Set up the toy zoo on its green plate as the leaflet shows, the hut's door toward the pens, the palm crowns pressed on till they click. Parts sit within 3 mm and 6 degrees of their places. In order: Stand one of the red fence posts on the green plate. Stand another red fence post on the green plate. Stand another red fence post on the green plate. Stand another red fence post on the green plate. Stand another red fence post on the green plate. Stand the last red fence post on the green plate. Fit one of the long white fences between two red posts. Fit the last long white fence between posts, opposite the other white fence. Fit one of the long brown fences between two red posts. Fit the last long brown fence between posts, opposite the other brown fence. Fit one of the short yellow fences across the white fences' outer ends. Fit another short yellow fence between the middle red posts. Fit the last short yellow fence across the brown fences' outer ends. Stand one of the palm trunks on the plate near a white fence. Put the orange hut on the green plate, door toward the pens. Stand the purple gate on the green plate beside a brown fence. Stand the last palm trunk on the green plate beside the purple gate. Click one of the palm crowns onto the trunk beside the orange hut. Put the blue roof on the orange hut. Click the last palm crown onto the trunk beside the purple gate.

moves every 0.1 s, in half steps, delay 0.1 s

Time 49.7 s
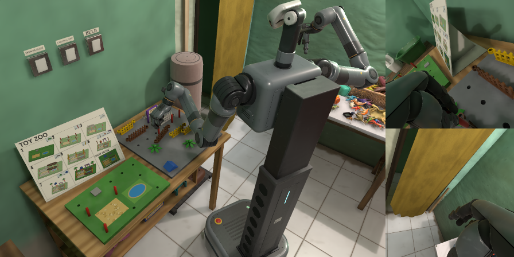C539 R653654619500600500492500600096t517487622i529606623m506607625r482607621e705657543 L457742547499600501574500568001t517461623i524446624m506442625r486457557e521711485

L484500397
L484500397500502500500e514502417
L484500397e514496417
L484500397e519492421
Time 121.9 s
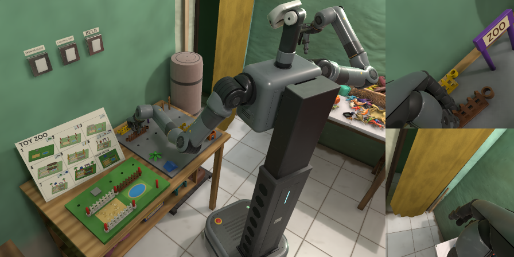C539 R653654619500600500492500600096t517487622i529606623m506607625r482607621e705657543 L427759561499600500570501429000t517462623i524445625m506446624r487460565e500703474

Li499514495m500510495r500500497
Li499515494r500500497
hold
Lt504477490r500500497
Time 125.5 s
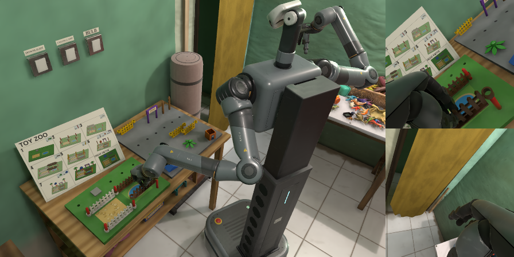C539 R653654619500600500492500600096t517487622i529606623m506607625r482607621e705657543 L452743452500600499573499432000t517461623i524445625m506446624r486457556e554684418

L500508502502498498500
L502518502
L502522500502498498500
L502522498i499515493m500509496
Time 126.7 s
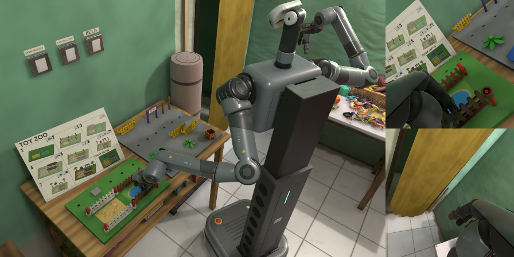C539 R653654619500600500492500600096t517487622i529606623m506607625r482607621e705657543 L452752453502600500574499433000t517462623i524446625m506447624r486457556e553687421

L500516502
L500518502
L500516500
L498514498
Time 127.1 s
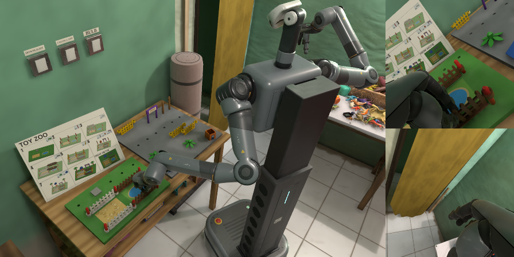C539 R653654619500600500492500600096t517487622i529606623m506607625r482607621e705657543 L452755453502600500574499433000t517462623i524446625m506447624r486457556e552688422

L498514498
L498514498
hold
L500502500
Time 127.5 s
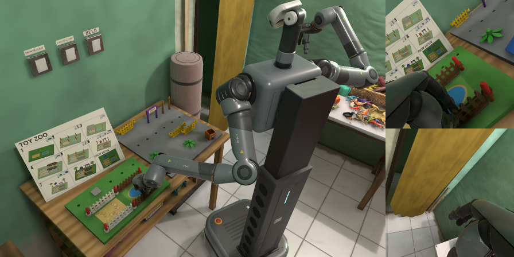C539 R653654619500600500492500600096t517487622i529606623m506607625r482607621e705657543 L452758453502600500574499433000t517462623i524446625m506447624r486457556e552689422

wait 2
Lt502488496i499508497m500504498
Lt500499500i500501500m500501500
Lt500501500i500499500m500499500
Lt500501500i500498500m500498500
Lt500501500i500498500m500498500
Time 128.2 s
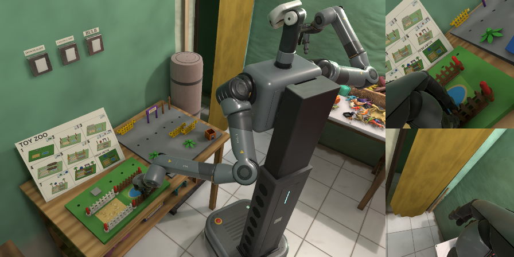C539 R653654619500600500492500600096t517487622i529606623m506607625r482607621e705657543 L452758453501600500574499433002t517464623i524444625m506446624r486457556e552689422

Lt500502500i500497500m500497500
Lt500508500i501492500m500491500r500502504
L500500500t500508500r500503506
Lt500505500r500502507
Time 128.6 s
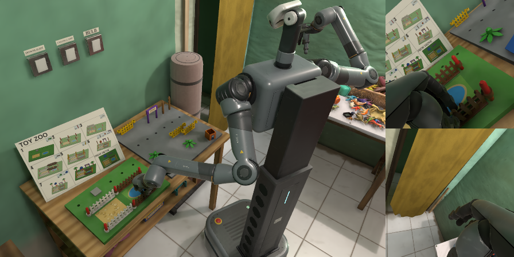C539 R653654619500600500492500600096t517487622i529606623m506607625r482607621e705657543 L452758453502600500574499433013t517469623i525439625m506439624r487458558e552689422

Lt500501500r500501506
L500494500r500500504
L500482500r500500503
L498462506
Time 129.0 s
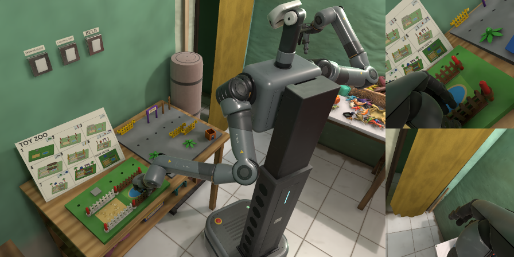C539 R653654619500600500492500600096t517487622i529606623m506607625r482607621e705657543 L452757453502600500574499433019t517471623i525435625m506436624r487460565e552688422

L493440516
L484442541
L473464573
L466486593e457538530
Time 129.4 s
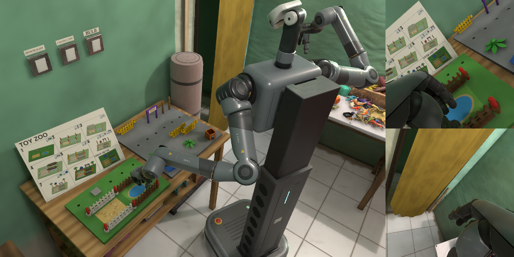C539 R653654618500600500492500600096t517487622i529606623m506607625r482607621e705657543 L450746459501600500574499433019t517471623i525435625m506436624r487460566e549689421

L462498598
L464502599
L464500599500500502500
L464498599
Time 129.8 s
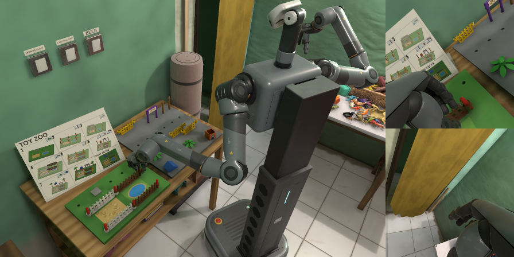C539 R653654619500600500492500600096t517487622i529606623m506607625r482607621e705657543 L441746484502600500574499433019t517471623i525435625m506436624r487460567e538697430

L464500599500498502500
L464500599
L464500599
L464500599500500502500
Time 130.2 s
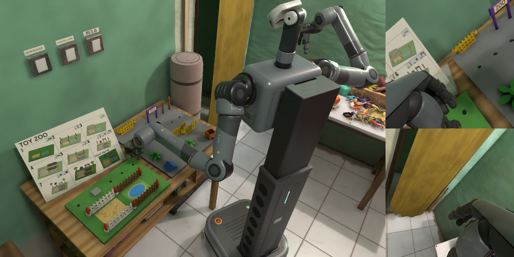C539 R653654619500600500492500600096t517487622i529606623m506607625r482607621e705657543 L434746503501600500574499433019t517471623i525435625m506436624r487460567e525704442

L466500599
L466498599e451516574
L464498599500500502500
L466500599
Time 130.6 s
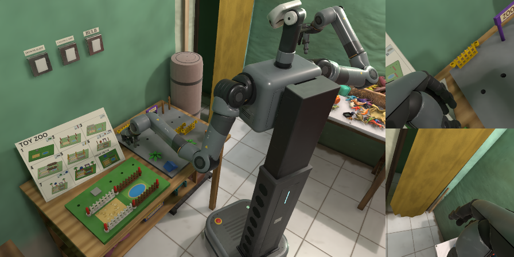C539 R653654619500600500492500600096t517487622i529606623m506607625r482607621e705657543 L427746524501600500574500433019t517471623i525435625m506436624r487460567e513707458

L464500597
L464500597
L464500597500498502500
L466500597
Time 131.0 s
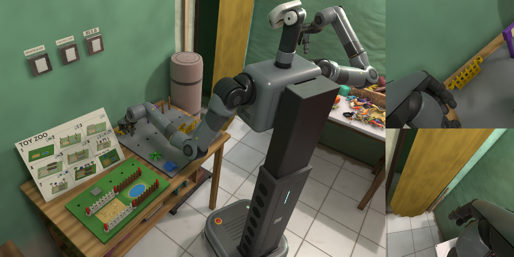C539 R653654619500600500492500600096t517487622i529606623m506607625r482607621e705657543 L419746546501600500574499433019t517471623i525435625m506436624r487460567e503705476

L466498597
L466504593502500502500
L468512583
L479520557
